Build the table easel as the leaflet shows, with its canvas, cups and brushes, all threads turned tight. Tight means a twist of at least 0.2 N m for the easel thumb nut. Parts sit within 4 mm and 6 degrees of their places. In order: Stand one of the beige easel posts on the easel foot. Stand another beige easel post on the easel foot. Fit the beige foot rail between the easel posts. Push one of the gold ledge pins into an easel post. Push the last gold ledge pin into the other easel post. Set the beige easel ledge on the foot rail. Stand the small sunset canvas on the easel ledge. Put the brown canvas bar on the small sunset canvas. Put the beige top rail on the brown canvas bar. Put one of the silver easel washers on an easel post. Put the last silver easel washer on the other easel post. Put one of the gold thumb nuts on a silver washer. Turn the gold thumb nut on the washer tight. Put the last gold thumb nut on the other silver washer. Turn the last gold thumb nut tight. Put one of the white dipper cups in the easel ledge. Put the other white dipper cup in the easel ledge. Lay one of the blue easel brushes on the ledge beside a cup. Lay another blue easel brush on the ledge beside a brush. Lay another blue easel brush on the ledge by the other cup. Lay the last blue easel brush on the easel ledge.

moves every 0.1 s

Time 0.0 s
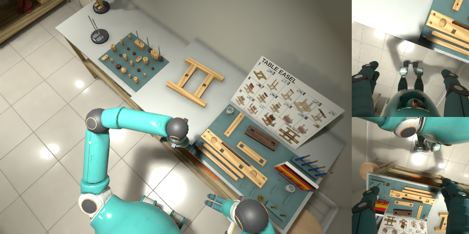C569 R543692241500600500410500544126t500425646i512574647m488574647e568668178 L501722302501600500590500456126t500575645i512426647m488426647e429681315

Rt500501500i500499500m500499500 Lt500499500i500501500m500501500
R500500500500494500500t500509500i500491500m500491500 L494501501t500491500i500509500m500509500
R500500500500484500500t500512500i500488500m500488500 L486502503500500499500t500488500i500512500m500512500
R500501500500472500500t500511500i500489500m500489500 L476503506500501497500t500489500i500511500m500511500
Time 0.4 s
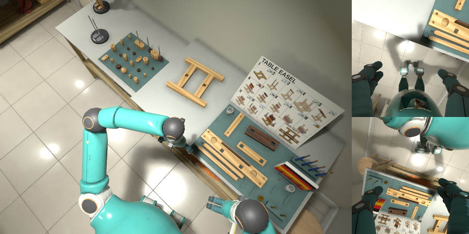C569 R543693240500600500404500529112t500435646i512564647m488564647e569668178 L497722303502600500590499456113t500566646i512436647m488436647e426681316

R500501500501460500500t500508499i500490499m500490499 L469503508500501497500t500491500i500511500m500511500
R500502500501454500500t500507500i500489500m500489500 L464504509500500497500t500493500i500511500m500511500
R500503500502452500500t500506500i500489500m500489500 L461505509500500497500t500494500i500511500m500511500
R500503500502451500500t500506500i500488500m500488500e514510507 L458505510500501497500t500494500i500511500m500511500e452510498
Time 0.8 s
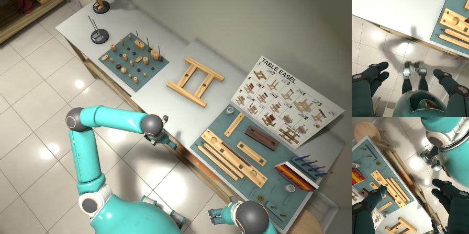C569 R543694241499600502408500462091t500443646i512552647m488552647e574671181 L481724306507600500589494455092t500557646i512448647m488448647e409685318

R500503500502450499500t500507500i500489500m500489500 L458505511500501498500t500494500i500511500m500511500e452510495
R500504500502451499500t500508500i500489500m500489500 L458505510500501498500t500493500i500511500m500511500e454512493
R500504500502451499500t500508500i500488500m500488500 L458505510500501498500t500492500i500511500m500511500e455514490
R500503500503451499500t500508500i500488500m500488500 L459504510500500498500t500491500i500512500m500512500
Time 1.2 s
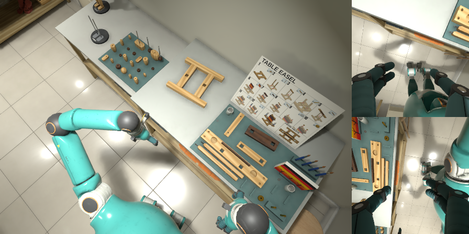C569 R543695241498600503449502414072t500451646i512540647m488540647e579675183 L465726310511599501588491454074t500550646i512459647m488459647e388690315

R501503499503451498500t500509500i500488500m500488500 L458505510t500491500i500512500m500512500
R501503500503450497500t500509500i500488500m500488500 L458504511500500500500t500491500i500512500m500512500
R500503500503450497500t500509500i500495500m500495500 L458504511t500491500i500511500m500511500
R500502500502451497500t500512500i500494500m500494500 L459504510t500489500i500506500m500506500
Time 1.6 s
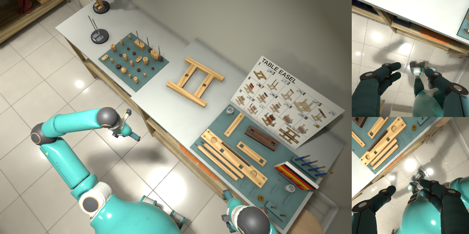C569 R543696241497600507530507405048t500462646i512527647m488527647e581678184 L445728316512599501588490454047t500538646i512474647m488474647e371697308

R500501500502451497500t500512500i500496500m500496500 L459505510t500488500i500504500m500504500
R500500500501451497500t500512500e505505507 L458504510t500488500
R500499500501450496500t500508498i500492498m500492498 L458504510499500501500t500493498i500507498m500507498
R500498500501450496500t500504500i500499500m500499500 L458504509499500502500t500496500i500501500m500501500
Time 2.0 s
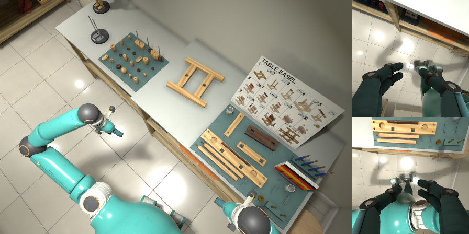C569 R543696241497600506586506450029t500475645i512521646m488521646e583680187 L427730320511599500588490454030t500526645i512479646m488479646e358703297

R500496500500451496500t500502500e495494498 L459504509500500503500t500498500
R500495500499451496500e490489494 L460503509501499504500
R500494500498450496500e487487493 L461503508500499504500
R500494500497452497500e486487494 L464503508500499504500i500499500m500499500
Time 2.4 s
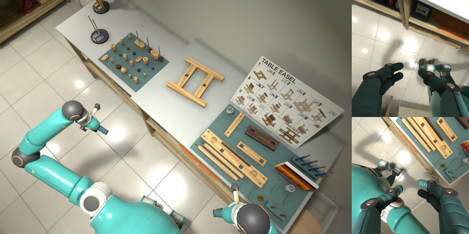C569 R543694240499600503598501520029t500476646i512523647m488523647e580676185 L409732323507600500589494455030t500525646i512478647m488478647e350707288

R500494500498456498500e487488495 L468503507500499505500
R500496500499465498500e491492496 L474502505500499505500
R500498501499475499500e494495498 L481501503
R501499501499485500500 L488500502500500502500
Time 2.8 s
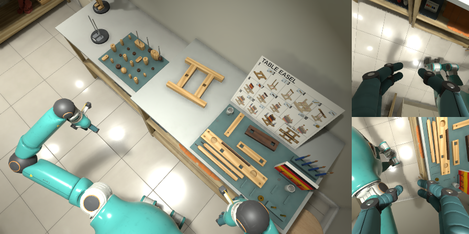C569 R543692241499600500578500562029t500476646i512523647m488523647e576673183 L399732325502600500590498456030t500525646i512477647m488477647e347709284

L495500501
R500500500
hold
hold
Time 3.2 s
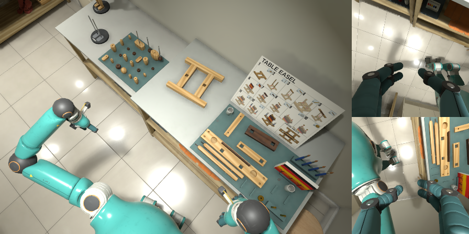C569 R543692241499600500577501564029t500476646i512523647m488523647e575672184 L398732325501600500590499456030t500525646i512477647m488477647e347709283

R500498499 L500498500e500493497
R500493499e497491496 L500493500e499483492
R499486499501500499500e495484495 L500485500e499474490
R499479499e494479495 L500479499e500470491
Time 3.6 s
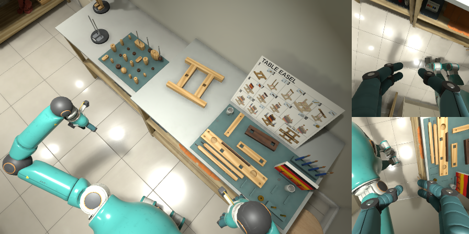C569 R543688240500600501577499564029t500476646i512523647m488523647e574669182 L398728325501600500590500456030t500525646i512477647m488477647e347703281

R500474499e493476496 L500474499e501469493
R500475499e494476496 L500476500e500471494
R500478500e495477496 L500478500501500500500e500473495
R499479500e496478496 L500478500e500474495
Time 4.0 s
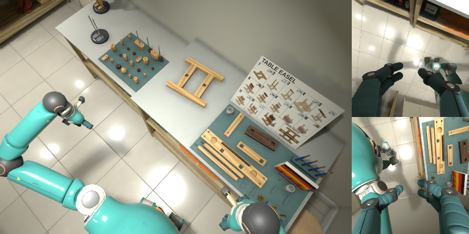C569 R543677240500600501577499564029t500476646i512523647m488523647e571658181 L398717325501600501590500456030t500525646i512477647m488477647e348690278

R499479500e496478496 L500479500e500474495
R500480499e496477495 L500480500e500474496
R500479499e495476494 L500479500e500474496
R500479500e495476494 L500479500e500474496
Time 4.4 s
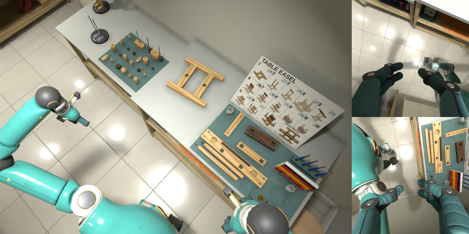C569 R542669240500600501577499564029t500476646i512523647m488523647e569648179 L398709325501600501590500456030t500525646i512477647m488477647e348679277

R500479500e495476494 L500480500e500474496
R500480501e494475494 L500480500e500473496
R501484502e495475494 L500484501e499474496
R501491502e497479494 L500491501499500500500e499476496
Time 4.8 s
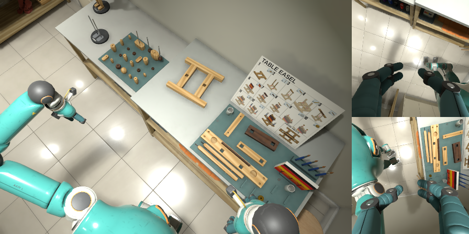C569 R543660240500600501577499564029t500476646i512523647m488523647e567637177 L398700325501600501590500456030t500525646i512477647m488477647e348667275

R501498502499500501500e499489497 L501499501e500486498
R501502502 L501502501e501496499
R501501501500500500500
hold
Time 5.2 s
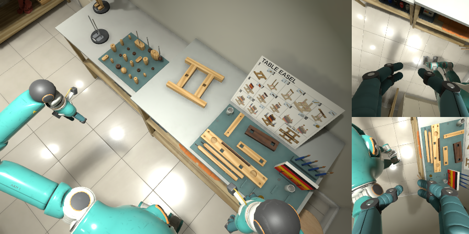C569 R543661241500600500577500564029t500476646i512523647m488523647e567635176 L398701326500600500590500456030t500525646i512477647m488477647e348664275

hold
hold
B503503501
B508508503
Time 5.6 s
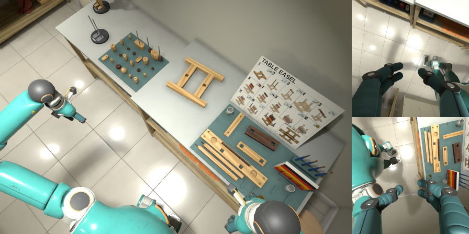C569 R543660241500600500577500564029t500476646i512523647m488523647e566635177 L398700326500600500590500456030t500525646i512477647m488477647e347664275

B514514505
B519519507
B523524508
B527528510
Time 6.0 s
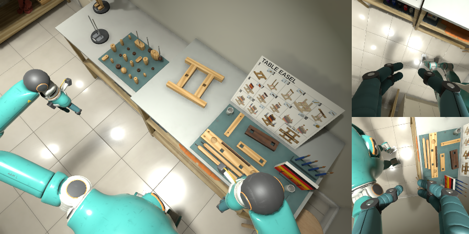C569 R538660255500600500575500566029t500476646i512523647m488523647e563635189 L391700337500600500591500458030t500525646i512477647m488477647e342664283

B530531511
B533533512
B535535513
B536537513
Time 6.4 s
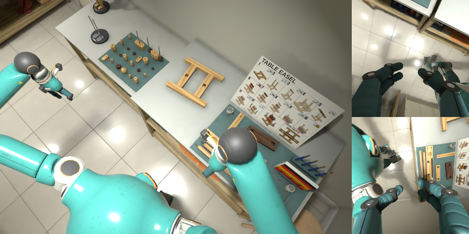C569 R529660278500600500573500569029t500476646i512523647m488523647e557635212 L379700354501600500592500461030t500525646i512477647m488477647e333664298

B535537513
B535536513
B534535513
B532533512
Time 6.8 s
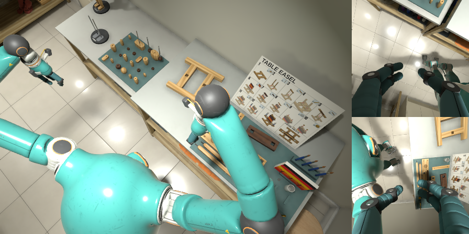C569 R518660301500600500570500571029t500476646i512523647m488523647e549635236 L365700371501600500594500465030t500525646i512477647m488477647e322664313

B529530510
B525525509
B520521508
B516517506
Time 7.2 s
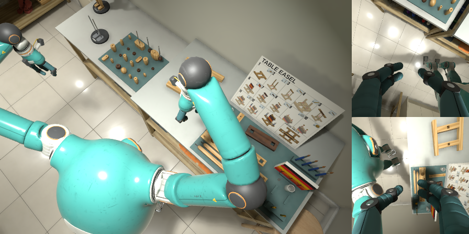C569 R510660316500600500568500573029t500476646i512523647m488523647e542635254 L356700382501600500594499467030t500525646i512477647m488477647e313664324

B511512504
B506506502
hold
hold
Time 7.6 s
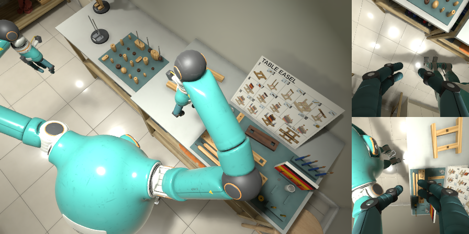C569 R508660319500600500568500574029t500476646i512523647m488523647e540635259 L354700385501600500595499468030t500525646i512477647m488477647e310664328

hold
hold
hold
hold
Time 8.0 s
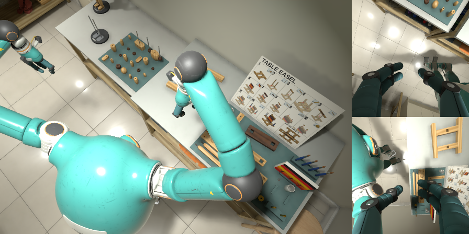C569 R508660319500600500568500574029t500476646i512523647m488523647e540635259 L354700385501600500595500468030t500525646i512477647m488477647e310664327

hold
R503510500502500502500i500499500m500499500
R507522500504500504500t500505499i500496499m500496499
R513535498506501506500t500503500i500497500m500497500
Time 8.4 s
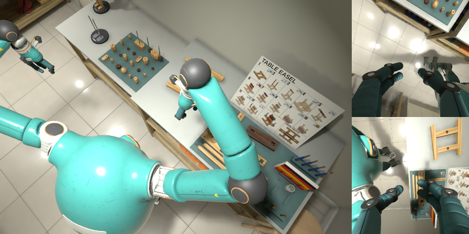C569 R510665319497600503568500574028t500477645i512522647m488522647e545638257 L354700385501600500595499468030t500525646i512477647m488477647e310664327

R516543495507502508500t500506499i500496499m500496499
R519548492506504508500t500499500i500501500m500501500
R520548491505506507500t500499500i500501500m500501500
R520546489503509505500i500501500m500501500
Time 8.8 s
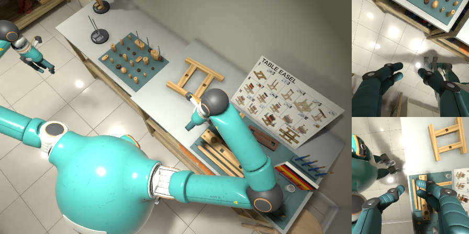C569 R519687316486598513573501568024t500479645i512520646m488520646e562660252 L354700385501600500595499468030t500525646i512477647m488477647e310664327

R522545486501511504500
R524544483499512503500
R525542482498514503500e514571496
R526541480497516502500e504560484
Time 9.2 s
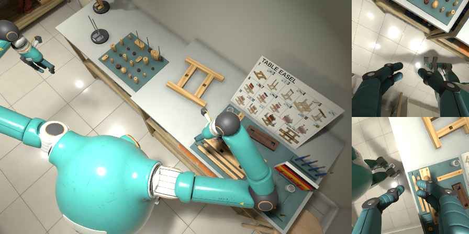C569 R530706308484597515585506552024t500479645i512520646m488520646e572691251 L354700385501600500595499468030t500525646i512477647m488477647e310664327

R527540477496517501500e496548470
R528537475495518500500e490534461
R528536475495519499500e486526457
R529534474494519498500e483517454
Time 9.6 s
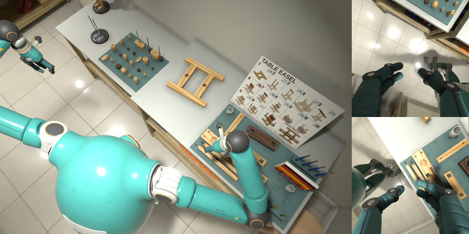C569 R542722298488598513596509527024t500479645i512520646m488520646e569709235 L354700385501600500595499468030t500525646i512477647m488477647e310664327

R530533473494520498500e479507452
R530532472494521497500e477499454
R530531472494522496500e475490454
R531530471493522496500e475482458
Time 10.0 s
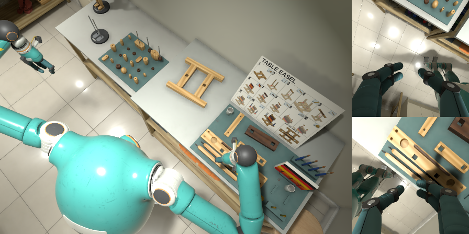C569 R554734287494600507600506499024t500479645i512520646m488520646e559709215 L354700384501600500595499468030t500525646i512477647m488477647e310664328

R532529471494523495500e476475464
R532530470494524495500e478474471
R532527471494525494500e483481479
R530526472495525494500e487494487
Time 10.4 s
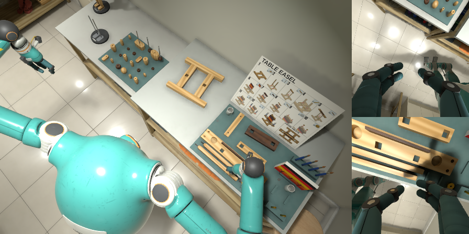C569 R570748273503600498591496459024t500479645i512520646m488520646e550699202 L354700384501600500595500468030t500525646i512477647m488477647e310664327

R527523475496525494500
R520519481497522495500
R512514489498518496500
R506513495499511497500
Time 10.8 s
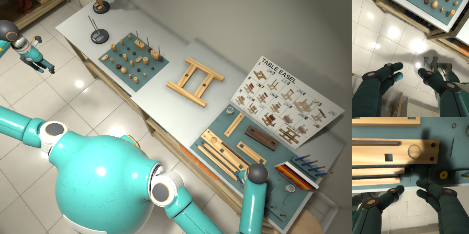C569 R578756265509599492574488434024t500479645i512520646m488520646e547700199 L354700385501600500595500468030t500525646i512477647m488477647e310664327

R502513498
R500509500
R500503500500500500500
hold
hold
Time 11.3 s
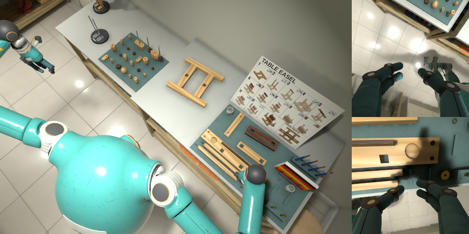C569 R578759265509599492573488433024t500479645i512520646m488520646e546701199 L354700385501600500595500468030t500525646i512477647m488477647e310664328

hold
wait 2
R500508500
R501515500499499500500
R501515500
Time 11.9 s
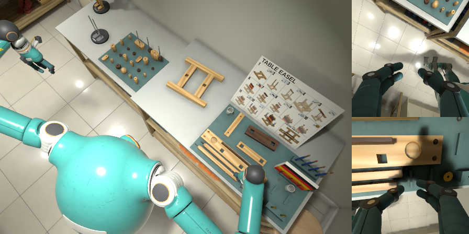C569 R578763265509599491574487434024t500479645i512520646m488520646e547702199 L354700385501600500595500468030t500525646i512477647m488477647e310664328

R501510500
R500508500
R499507501
R497504503
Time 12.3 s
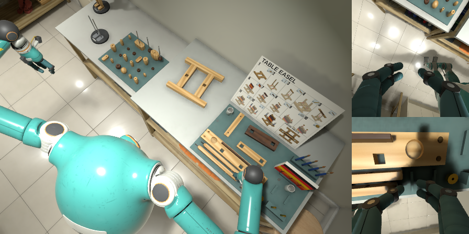C569 R578766265509599491574487434024t500479645i512520646m488520646e547703200 L354700385501600500595500468030t500525646i512477647m488477647e310664328

R496501504
R495500505
R494500505
R494500505
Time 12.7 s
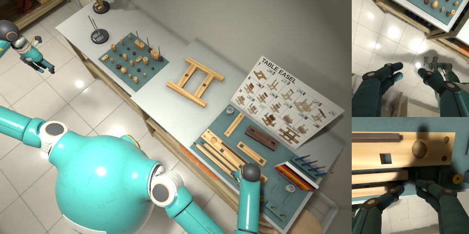C569 R576766267509599491574487434024t500479645i512520646m488520646e548703201 L354700385501600500595500468030t500525646i512477647m488477647e310664328

R494500505
R494500506
R494500506
R494500505
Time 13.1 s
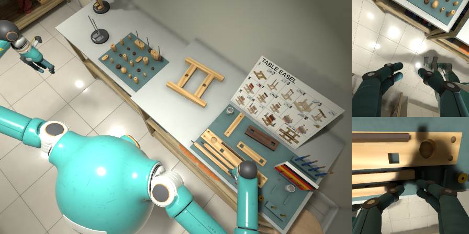C569 R574766269509599491574487434024t500479645i512520646m488520646e549703202 L354700385501600500595500468030t500525646i512477647m488477647e310664328

R494500505
R495500505
R495500506
R494500506
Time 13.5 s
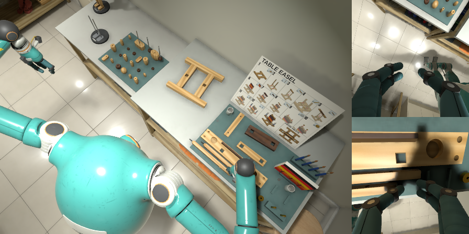C569 R571766272509599491574487434024t500479645i512520646m488520646e551703203 L354700385501600500595500468030t500525646i512477647m488477647e310664328

R494500505
R494500505
R494500505
R494500506
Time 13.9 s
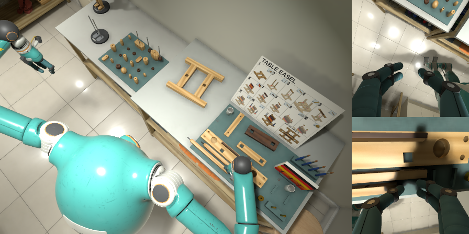C569 R568766274509599491574487434024t500479645i512520646m488520646e552703205 L354700385501600500595500468030t500525646i512477647m488477647e310664328

R495500506
R495500505
R494500505
R494500505
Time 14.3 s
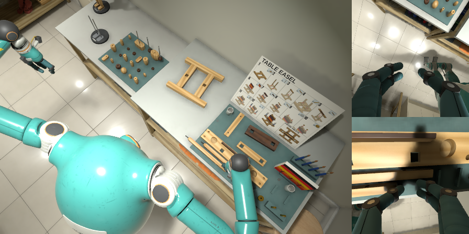C569 R566766276510599491574487434024t500479645i512520646m488520646e554702207 L354700385501600500595500468030t500525646i512477647m488477647e310664328

R494500506
R494500506
R494500505
R494500505
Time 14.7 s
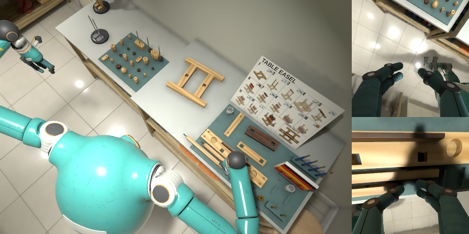C569 R564766278509599491574487434024t500479645i512520646m488520646e555702209 L354700385501600500595500468030t500525646i512477647m488477647e310664328

R495500505e504495505
R497500503
hold
hold
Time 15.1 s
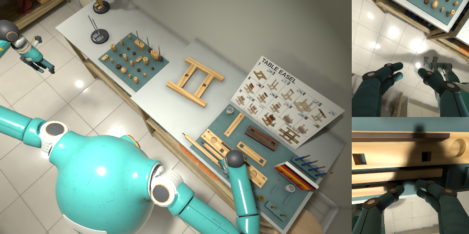C569 R562766280509599491574487434024t500479645i512520646m488520646e556701210 L354700385501600500595500468030t500525646i512477647m488477647e311664328

hold
hold
R500491500t500499500i500501500m500501500
R500484501
R497485503500498501500
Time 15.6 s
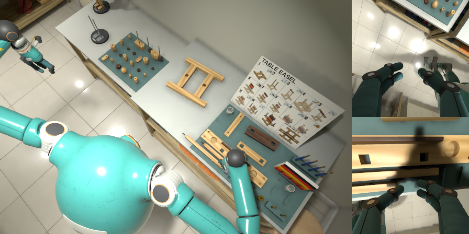C569 R562762280509599491574487434025t500478645i512521646m488521646e556701210 L354700385501600500595500468030t500525646i512477647m488477647e311664328

R494489507500495503500
R486491516500490507500
R477490524500484510500
R469489530501476510500
